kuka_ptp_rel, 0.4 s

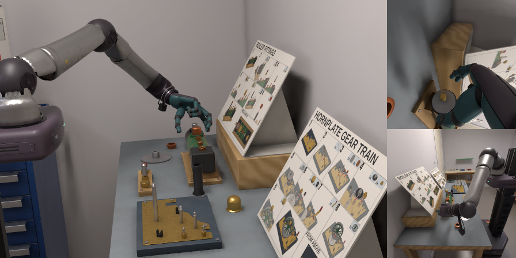R joints -54 78 6 47 114 -83 -118, 532 380 81, 4 -79 -62, 100 5 0, 81, tips 15 0 124, 24 96 126, 6 97 125, -10 40 66, -22 39 59. Torso joints 814. Base. Camera 416 -1392 584, 6 96 -27, 99 -8 -6

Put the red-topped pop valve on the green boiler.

PTP_REL {A1 1.98, A2 -18.71, A3 0.49, A4 32.97, A5 -11.38, A6 22.78, A7 11.59}
GRIP(43.2)
SET_thumb({thumb_x 0.1, thumb_y 16.0, thumb_z 0.1})
SET_index({index_x -0.1, index_y -15.9, index_z 0.2})
SET_middle({middle_x 0.0, middle_y -15.1, middle_z 0.1})
